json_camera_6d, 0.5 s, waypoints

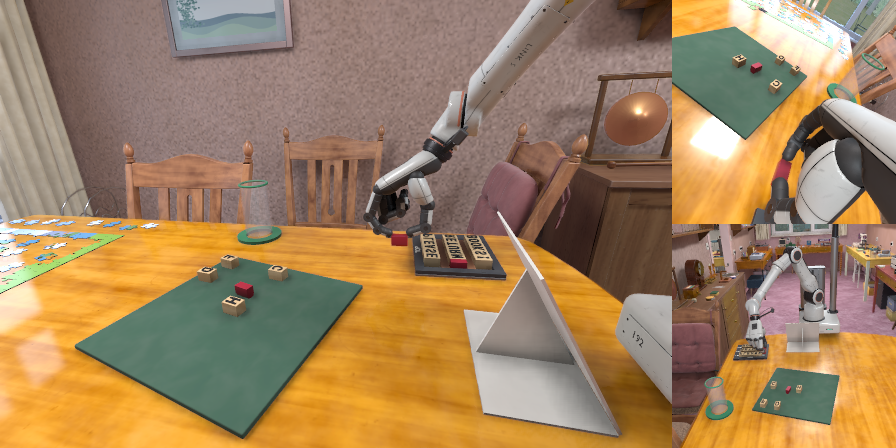R 140 31 728, 4 99 16, -96 0 29, 16, tips 24 40 155, 25 90 157, 9 64 89, -15 60 80, -31 60 72. Base. Camera 376, -4 -94 -35
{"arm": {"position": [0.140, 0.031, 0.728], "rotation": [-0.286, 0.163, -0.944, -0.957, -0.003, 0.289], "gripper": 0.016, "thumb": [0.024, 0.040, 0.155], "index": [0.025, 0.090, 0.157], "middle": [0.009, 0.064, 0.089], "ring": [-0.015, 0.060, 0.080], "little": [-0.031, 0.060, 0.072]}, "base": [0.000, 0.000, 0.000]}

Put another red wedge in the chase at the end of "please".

{"arm": {"position": [0.220, 0.064, 0.742], "rotation": [-0.205, 0.155, -0.966, -0.974, 0.065, 0.217], "gripper": 0.000, "thumb": [0.026, 0.056, 0.149], "index": [0.028, 0.075, 0.150], "middle": [0.009, 0.064, 0.089], "ring": [-0.015, 0.061, 0.079], "little": [-0.031, 0.060, 0.072]}, "base": [0.000, 0.000, 0.000]}
